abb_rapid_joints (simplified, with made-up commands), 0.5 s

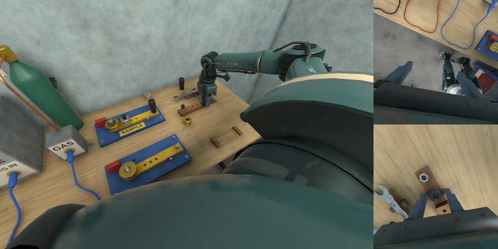R joints 71 70 -88 78 -93 73 -57, 452 -495 24, 0 0 -100, -90 43 0, 48. L joints 20 114 10 132 -53 96 -138, 259 327 326, 0 0 -100, 0 -100 0, 110. Torso joints 438. Base. Head -41 50. Camera 87 -51 512, 49 -42 -77, -66 -76 0
T_ROB_R: MoveAbsJ [70.7,70.1,-88.3,77.8,-93.3,72.8,-56.6], v10, fine, tool0;
T_ROB_R: g_MoveTo 47.5;
T_ROB_L: MoveAbsJ [19.7,113.6,9.7,131.6,-53.0,96.0,-138.4], v10, fine, tool0;
T_ROB_L: g_MoveTo 110.0;
Set_torso [438.3];
Set_base [0.0,0.0,0.0];
Set_head [-41.0,50.0];

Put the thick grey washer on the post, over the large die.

T_ROB_R: g_MoveTo 0.3;
Set_base [-0.2,0.0,0.0];
